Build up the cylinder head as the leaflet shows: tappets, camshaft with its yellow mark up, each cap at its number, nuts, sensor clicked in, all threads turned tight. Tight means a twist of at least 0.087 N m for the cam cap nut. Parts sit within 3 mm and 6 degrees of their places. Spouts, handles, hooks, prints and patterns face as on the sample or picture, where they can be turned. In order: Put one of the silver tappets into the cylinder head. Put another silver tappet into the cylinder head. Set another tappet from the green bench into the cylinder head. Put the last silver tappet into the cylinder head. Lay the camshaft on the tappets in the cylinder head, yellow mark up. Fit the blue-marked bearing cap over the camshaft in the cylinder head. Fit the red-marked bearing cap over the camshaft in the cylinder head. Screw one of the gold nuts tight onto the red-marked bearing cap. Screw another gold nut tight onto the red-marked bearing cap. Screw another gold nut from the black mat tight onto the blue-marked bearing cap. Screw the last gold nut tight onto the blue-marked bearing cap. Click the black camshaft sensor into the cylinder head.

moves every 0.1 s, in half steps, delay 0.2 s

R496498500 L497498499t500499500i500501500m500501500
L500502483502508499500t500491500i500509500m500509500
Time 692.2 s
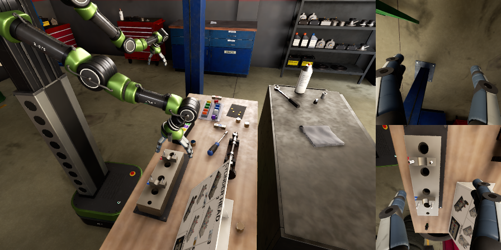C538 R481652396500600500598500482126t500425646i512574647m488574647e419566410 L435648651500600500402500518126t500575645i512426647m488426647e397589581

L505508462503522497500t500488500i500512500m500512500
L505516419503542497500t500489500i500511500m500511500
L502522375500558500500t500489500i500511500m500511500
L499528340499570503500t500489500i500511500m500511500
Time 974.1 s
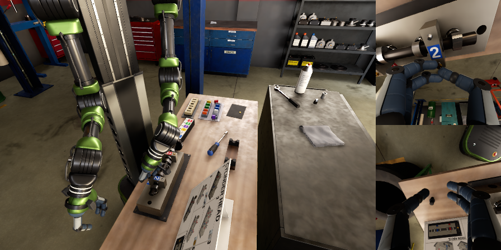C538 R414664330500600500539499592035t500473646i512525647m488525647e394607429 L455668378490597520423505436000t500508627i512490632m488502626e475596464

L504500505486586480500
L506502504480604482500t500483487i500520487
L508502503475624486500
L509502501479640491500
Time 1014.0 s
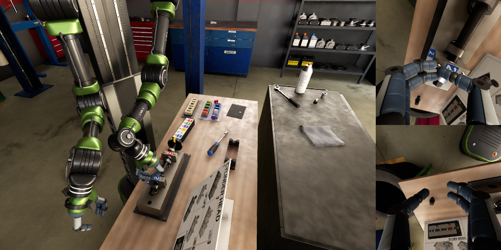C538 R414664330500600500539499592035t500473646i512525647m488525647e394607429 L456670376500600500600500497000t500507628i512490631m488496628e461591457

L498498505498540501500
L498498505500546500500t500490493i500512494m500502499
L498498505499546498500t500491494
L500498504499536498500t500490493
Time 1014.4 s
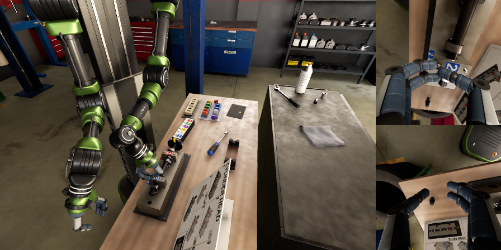C538 R414664330500600500539499592035t500473646i512525647m488525647e394607429 L455670376499600500597501477000t500507628i512489631m488498627e462594461

Lt500489492i500513493m500504498
Lt500487490i500515492m500505497
Lt500485489i500516491m500506496
Lt500483486i500518489m500507495
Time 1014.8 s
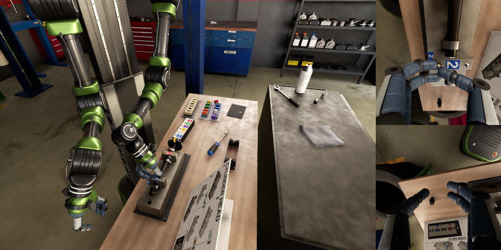C538 R414664330500600500539499592035t500473646i512525647m488525647e394607429 L455670376500600500591500459000t500507628i512489631m488499627e463596464

Lt500485488i500517490m500506496
Lt500488491i500515492m500503498
L500498504500502500500t500488492
Lt500486490i500516491m500504497
L500500504500504500500t500485488i500517490m500506496
L500500504500504500500t500483486i500519489m500507495
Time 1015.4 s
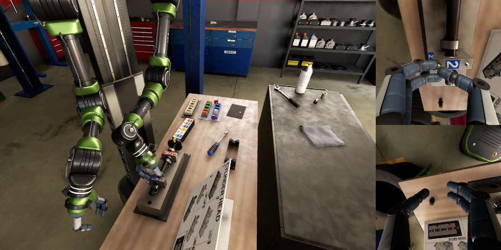C538 R414664330500600500539499592035t500473646i512525647m488525647e394607429 L455670376500600500591500458000t500507629i512489631m488500627e463596464

L500500504500504500500t500482485i500520488
L500498504500504500500t500484488i500518490m500506496
Lt500482486i500520488m500507495
hold
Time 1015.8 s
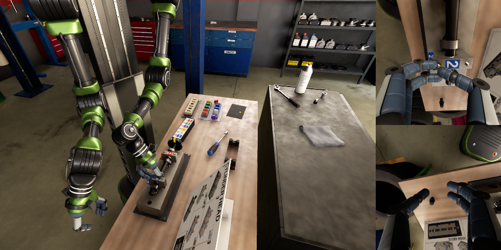C538 R414664330500600500539499592035t500473646i512525647m488525647e394607429 L455670376500600500590500457000t500507628i512489631m488500627e463596465

hold
L500498504498514501500
L500498504498528501500
L500498504500538500500
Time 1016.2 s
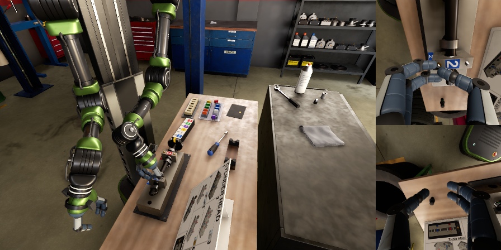C538 R414664330500600500539499592035t500473646i512525647m488525647e394607429 L455670376500600500590500455000t500507628i512489631m488501627e463596465

L498498505500542500500
L498500505500542500500
L498498505500544500500
L498498507498544501500
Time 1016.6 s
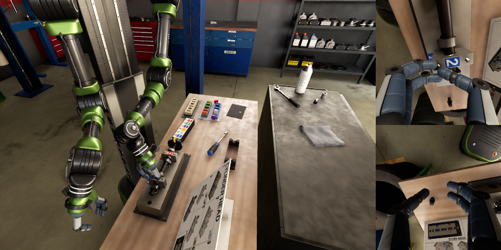C538 R414664330500600500539499592035t500473646i512525647m488525647e394607429 L455670376500600500579500439000t500507628i512489631m488501627e465598469

L498498507498544501500
L500498506498544501500
L500500506500544500500
L500500506500544500500
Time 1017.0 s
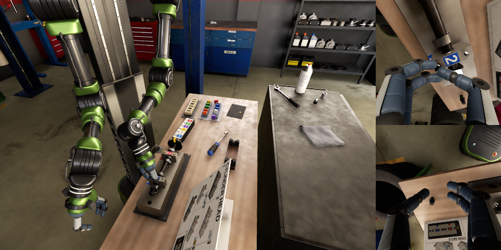C538 R414664330500600500539499592035t500473646i512525647m488525647e394607429 L454670376500600500561500421000t500507629i512489631m488501627e466600473

L500500506499544498500
L500500506498544501500
L500500506498546501500
L500498506498546501500
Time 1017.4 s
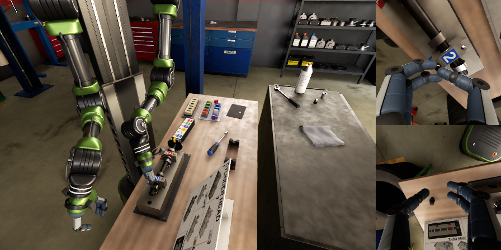C538 R414664330500600500539499592035t500473646i512525647m488525647e394607429 L454670376500600501543500410000t500507628i512489632m488501627e468601476

L500498506500544500500
L500498506500532500500i500522486m500507495
hold
L498498505
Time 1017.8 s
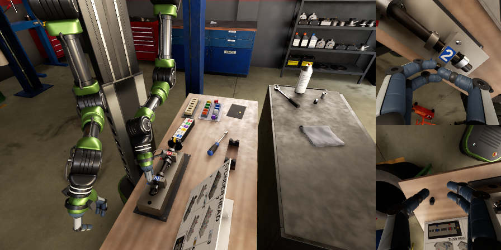C538 R414664330500600500539499592035t500473646i512525647m488525647e394607429 L455670377500600500519500402000t500507629i512489632m488501627e469602478

hold
hold
hold
Lt500490494i500512494m500504498
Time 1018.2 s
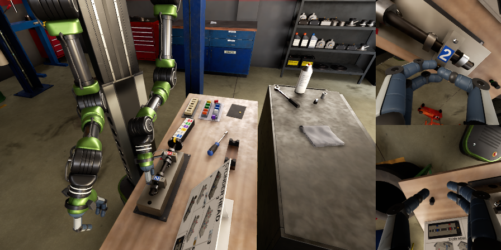C538 R414664330500600500539499592035t500473646i512525647m488525647e394607429 L455669377500600500515500401000t500507629i512489633m488501627e469602478

Lt500499500i500501500m500501500
L498494505t500502500i500499500m500498500
L498492505t500503500i500497500m500497500
L499490503t500504500i500495500m500495500
Lt500506500i500495499m500488502
L501494502t500506500i500497498m500488502
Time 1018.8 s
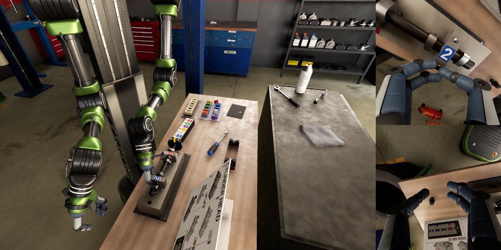C538 R414664330500600500539499592035t500473646i512525647m488525647e394607429 L454669377500600500515500401000t500510629i512487633m488498627e470602479

Lm500490502
Li500500499
Lm500497501
hold
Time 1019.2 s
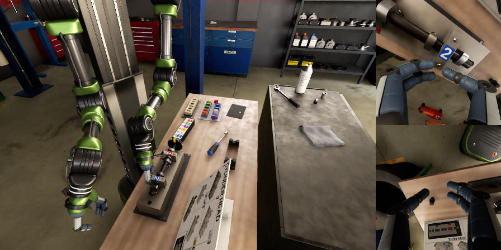C538 R414664330500600500539499592035t500473646i512525647m488525647e394607429 L454668377500600500515500401013t500516629i512484631m488487630e470602479

hold
L501494502500482500500
L502492499500462500500
L502492499500438500500
L501496497498424501500
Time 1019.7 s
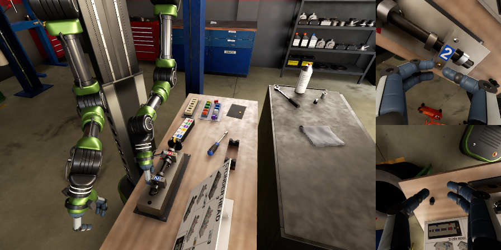C538 R414664330500600500539499592035t500473646i512525647m488525647e394607429 L454668377500600501523501403014t500516629i512484631m488485630e469602478

L502500499497426499500
L501504497497436499500
L502508499499458498500
L501510502
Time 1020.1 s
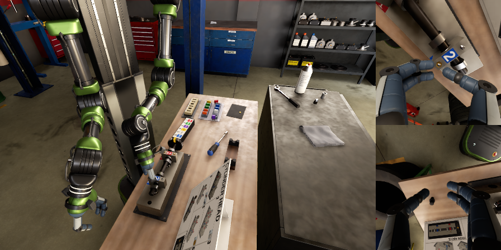C538 R414664330500600500539499592035t500473646i512525647m488525647e394607429 L455668377499600500558500418014t500516629i512484631m488485630e467600474

L501508502
hold
hold
hold
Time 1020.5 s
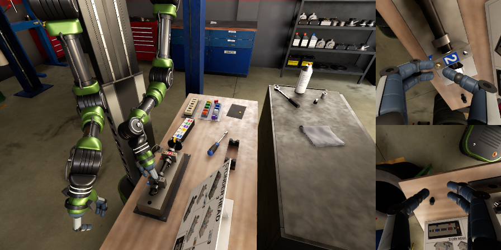C538 R414664330500600500539499592035t500473646i512525647m488525647e394607429 L455669376500600500565500424014t500516629i512484631m488485630e466600472

hold
L499500503t500496501i500505500m500504501
hold
L499500503t500495500i500505500m500505500
Lt500495500i500505500m500506500
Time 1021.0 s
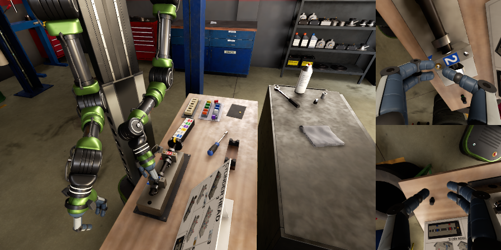C538 R414664330500600500539499592035t500473646i512525647m488525647e394607429 L455670376500600500566500424008t500513630i512488631m488488631e466600472

L499500503500502500500t500495500i500505500m500506500
Lt500495500i500501500m500505500
L499500503500504500500t500497498i500503498m500502498
Lt500490492i500509494m500507495
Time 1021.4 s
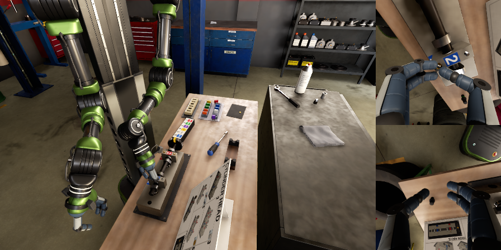C538 R414664330500600500539499592035t500473646i512525647m488525647e394607429 L454670376500600500565500424000t500508630i512490632m488494631e466600472

L501500504500504500500t500485486i500515490m500511491
L501498504500504500500t500487489i500513492m500509494
L500498504500504500500t500489493i500512494m500504498
L500498504500506500500t500492495i500510495m500501500
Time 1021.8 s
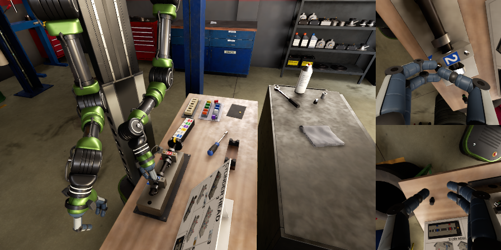C538 R414664330500600500539499592035t500473646i512525647m488525647e394607429 L454670376500600500563500423000t500507628i512489631m488499627e466600472

L500498504498506501500
L500498504498506501500t500491494i500511494
Lt500489492i500512493m500503498
Lt500487491i500514493m500505497
